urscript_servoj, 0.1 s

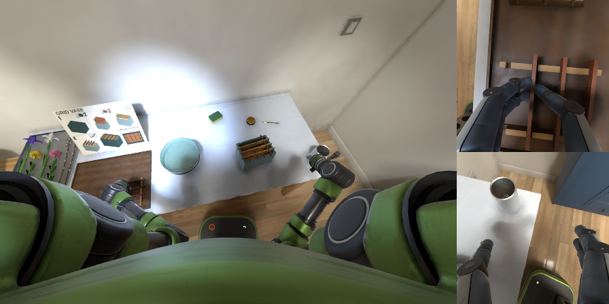R joints 38 -17 134 23 -78 103, 381 -446 217, 19 -49 -85, -86 -49 9, 126, tips 0 -75 146, 12 74 147, -12 74 147. L joints 59 -9 98 18 -54 120, 284 580 31, -14 30 -94, 97 21 -8, 1, tips 0 9 145, 12 -9 147, -12 -9 146. Torso joints 662. Base. Camera 97 1 909, 48 0 -88, 0 -100 0
servoj([0.6578, -0.3031, 2.3365, 0.4050, -1.3540, 1.7930]) # right
rq_move(0) # right
set_thumb([0.000, -0.075, 0.146]) # right
set_index([0.012, 0.074, 0.147]) # right
set_middle([-0.012, 0.074, 0.147]) # right
servoj([1.0316, -0.1507, 1.7157, 0.3219, -0.9490, 2.0885]) # left
rq_move(253) # left
set_thumb([0.000, 0.009, 0.145]) # left
set_index([0.012, -0.009, 0.147]) # left
set_middle([-0.012, -0.009, 0.146]) # left
set_torso([0.662])
set_base([0.000, 0.000, 0.0000])

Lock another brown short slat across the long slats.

servoj([1.0044, -0.1660, 1.7887, 0.3023, -1.0018, 2.1214]) # left
rq_move(255) # left
set_thumb([0.000, -0.004, 0.140]) # left
set_index([0.012, 0.002, 0.142]) # left
set_middle([-0.012, -0.001, 0.143]) # left
set_base([0.000, 0.000, -0.0001])
